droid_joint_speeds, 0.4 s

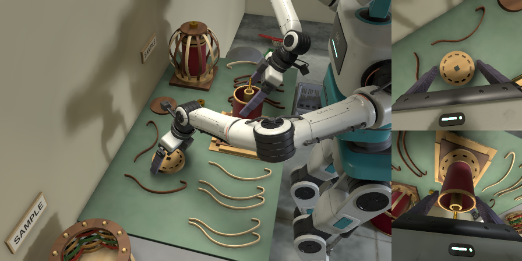R joints 112 8 -108 125 -107 80 -60, 386 -1 158, 50 0 -87, 0 100 0, 113. L joints 85 31 -106 75 -96 49 -162, 623 154 18, 32 -19 -93, -50 -87 0, 126. Torso joints 365. Base. Camera 412 1019 958, 10 -73 -68, -99 -13 -1

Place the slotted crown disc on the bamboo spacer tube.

[0.00, 0.00, 0.00, 0.00, 0.00, 0.00, 0.00, 0.02, 0.00, 0.00, 0.00, 0.00, 0.00, 0.00, 0.00, 0.33, 0.000, 0.000, 0.000, 0.000]
